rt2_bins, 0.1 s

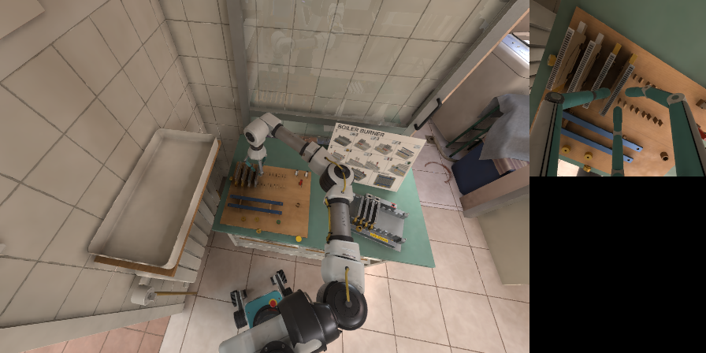R 691 -199 99, 0 0 -100, -51 -86 0, 28, tips 0 -20 199, 18 10 200, -18 10 200. Base. Camera 161 -32 991, 47 -18 -87, -36 -93 0

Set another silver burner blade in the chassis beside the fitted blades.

0 128 129 124 128 128 128 214 128 128 128 128 128 128 128 128 128 128 128 128
